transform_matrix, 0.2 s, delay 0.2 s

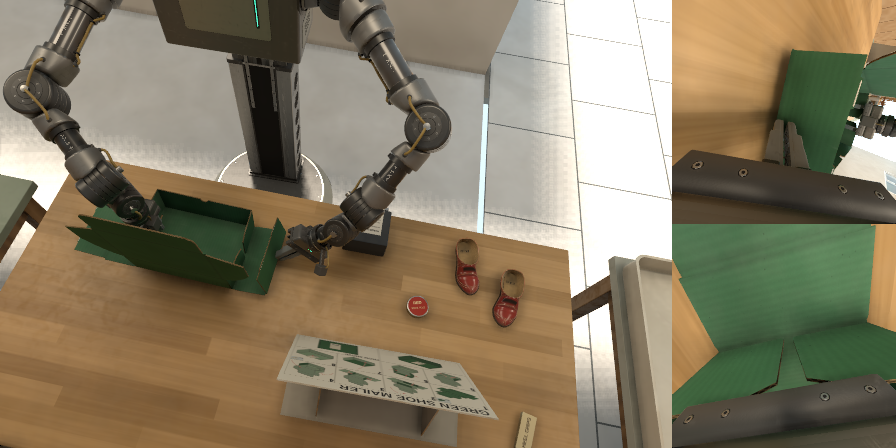R 543 -156 15, 1 4 -100, -100 5 0, 65. L 542 207 47, 17 -72 -67, -4 -69 72, 4. Base. Camera 1002 375 1144, -47 -3 -88, -16 99 5
right matrix: -0.047 -0.999 0.007 0.543 -0.998 0.047 0.042 -0.156 -0.042 -0.005 -0.999 0.015; gripper: 0.065
left matrix: 0.984 -0.043 0.171 0.542 0.095 -0.690 -0.718 0.207 0.149 0.723 -0.675 0.047; gripper: 0.004
base: 0.000 0.000 0.000

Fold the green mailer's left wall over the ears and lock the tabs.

right matrix: -0.050 -0.998 0.023 0.545 -0.997 0.051 0.054 -0.155 -0.055 -0.021 -0.998 0.005; gripper: 0.064
left matrix: 0.984 -0.041 0.171 0.541 0.097 -0.683 -0.724 0.162 0.146 0.729 -0.668 0.074; gripper: 0.049
